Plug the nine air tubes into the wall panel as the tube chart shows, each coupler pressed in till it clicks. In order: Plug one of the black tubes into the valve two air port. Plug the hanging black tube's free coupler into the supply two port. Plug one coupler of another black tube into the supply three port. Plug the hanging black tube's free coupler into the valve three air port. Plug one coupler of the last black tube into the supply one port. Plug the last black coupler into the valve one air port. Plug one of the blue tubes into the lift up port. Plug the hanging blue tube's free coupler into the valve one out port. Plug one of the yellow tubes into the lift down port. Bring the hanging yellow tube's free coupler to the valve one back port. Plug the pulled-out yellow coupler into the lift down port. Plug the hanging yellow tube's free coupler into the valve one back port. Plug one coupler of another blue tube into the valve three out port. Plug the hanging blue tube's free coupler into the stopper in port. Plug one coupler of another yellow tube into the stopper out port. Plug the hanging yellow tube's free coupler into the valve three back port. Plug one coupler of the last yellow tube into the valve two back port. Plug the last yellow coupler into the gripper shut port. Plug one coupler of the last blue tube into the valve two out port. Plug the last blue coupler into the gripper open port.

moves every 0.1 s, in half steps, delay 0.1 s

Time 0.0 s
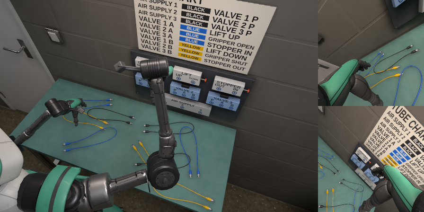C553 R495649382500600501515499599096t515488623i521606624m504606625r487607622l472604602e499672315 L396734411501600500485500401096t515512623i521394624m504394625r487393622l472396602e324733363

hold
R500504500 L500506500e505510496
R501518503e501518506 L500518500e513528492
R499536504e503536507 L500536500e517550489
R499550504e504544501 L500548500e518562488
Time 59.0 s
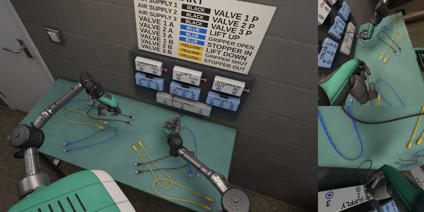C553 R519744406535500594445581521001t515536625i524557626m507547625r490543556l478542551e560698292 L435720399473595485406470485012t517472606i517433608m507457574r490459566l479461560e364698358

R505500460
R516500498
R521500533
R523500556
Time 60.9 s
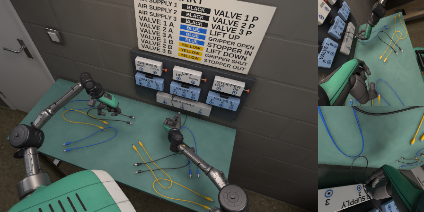C553 R520742411535500594445581521000t516538625i526557627m507544623r490543556l478542551e558697295 L436720399472595485406470485012t517472606i517433608m507457574r490459566l479461560e364698358

R452442431
R478440424
R509446427
R537468447
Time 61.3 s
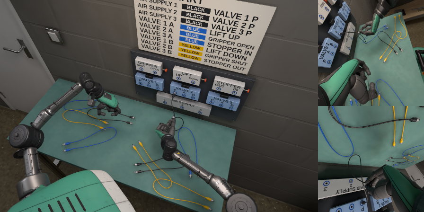C553 R513730396534499594445581521000t516538624i526557627m507544623r490543556l478542551e561692288 L435720399473595485406470485012t517472606i517433608m507457574r490459566l479461560e364697358

R547490471e521500449
R534502489e509498472
Re501494491
R503504499
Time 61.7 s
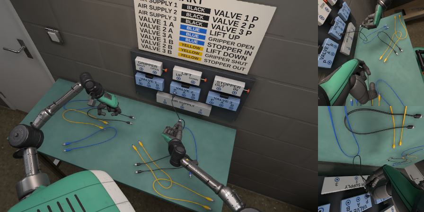C553 R520727390535499594445581521000t516538624i526557627m507544623r490543556l478542551e566691277 L436720399473595485406470485012t517472606i517433608m507457574r490459566l479461560e364697357

hold
hold
hold
hold
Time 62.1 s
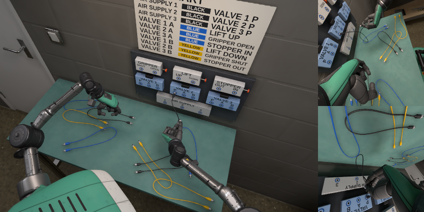C553 R520728391535499594445581521000t516538624i526557627m507544623r490543556l478542551e566691277 L435720399473595485406470485012t517472606i517433608m507457574r490459566l479461560e364698358

hold
hold
hold
hold
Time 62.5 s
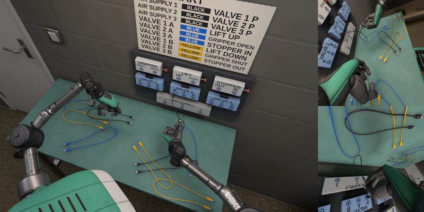C553 R520728391535500594445581521000t516538624i526557627m507544623r490543556l478542551e566691277 L435720399473595485406470485012t517472606i517433608m507457574r490459566l479461560e364698358

hold
hold
hold
hold
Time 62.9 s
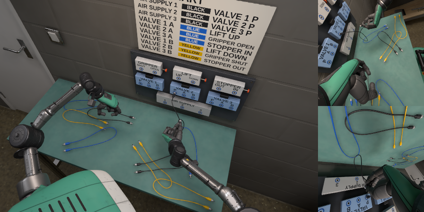C553 R520728391535499594445581521000t516538624i526557627m507544623r490543556l478542551e566691277 L435720399473595485406470485012t517472606i517433608m507457574r490459566l479461560e364698358

hold
hold
hold
hold
hold
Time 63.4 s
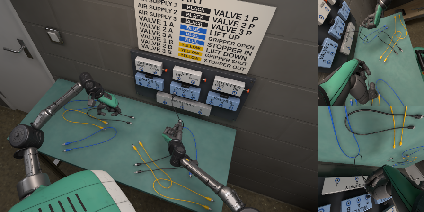C553 R520728391535499594445581521000t516538624i526557627m507544623r490543556l478542551e566691277 L435720399473595485406470485012t517472606i517433608m507457574r490459566l479461560e364698358

hold
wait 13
R501500503
R508508517
R519518534
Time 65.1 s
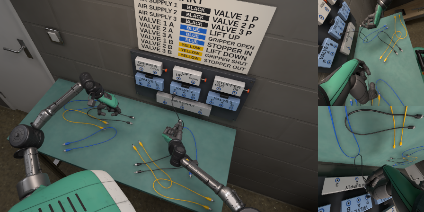C553 R520728391535499594445581521000t516538624i526557627m507544623r490543556l478542551e566691277 L435720399473595485406470485012t517472606i517433608m507457574r490459566l479461560e364698358

R526528548
R528532556
R525536557
R519540558
